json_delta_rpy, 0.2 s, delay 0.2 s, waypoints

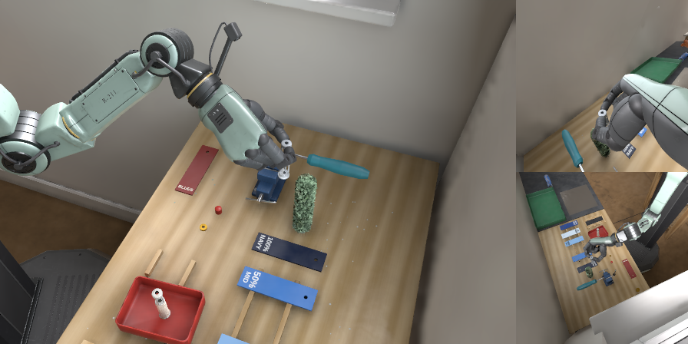R 694 -72 250, 72 10 -69, 15 -99 0, 5, tips 23 38 128, 24 70 131, 8 54 76, -13 51 68. Base. Camera 611 -632 859, 3 64 -76, 100 -6 -1

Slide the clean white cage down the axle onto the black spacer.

{"arm": {"position": {"x": -37.4, "y": 82.9, "z": 28.8}, "rotation": {"roll": 0.1, "pitch": 0.4, "yaw": -0.3}, "grip": 0.00, "thumb": {"thumb_x": 0.6, "thumb_y": 4.7, "thumb_z": -1.8}, "index": {"index_x": 1.0, "index_y": -4.8, "index_z": -2.3}, "middle": {"middle_x": 0.0, "middle_y": -0.7, "middle_z": 0.6}, "ring": {"ring_x": 0.0, "ring_y": 0.0, "ring_z": -0.1}}, "base": {"forward": 0.3, "left": 0.0, "turn_left": 0.0}}
